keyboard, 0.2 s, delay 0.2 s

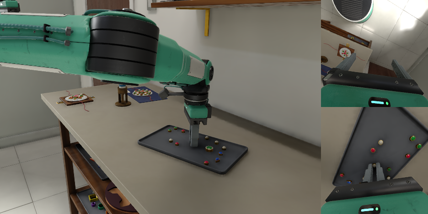R 99 356 739, -1 100 0, -7 0 100, 11. L -663 62 1259, 0 100 0, -74 0 67, 110. Base. Camera 1174, 0 32 95, 100 0 0

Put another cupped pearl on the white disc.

R> a1 r15 w2 x2
